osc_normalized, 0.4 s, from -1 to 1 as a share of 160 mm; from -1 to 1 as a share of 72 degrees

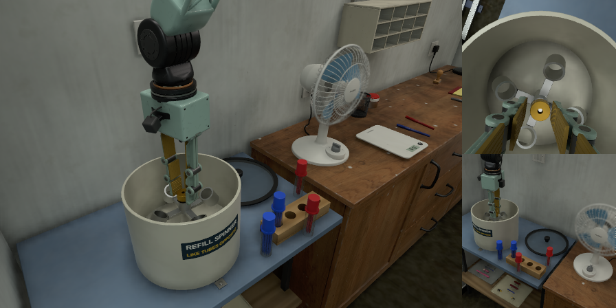R 800 140 196, 0 0 -100, 97 24 0, 40. Camera 262 418 658, 67 -53 -52, -62 -79 0

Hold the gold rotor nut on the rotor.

[0.002, 0.000, -0.002, 0.000, 0.001, 0.306, 0.54]
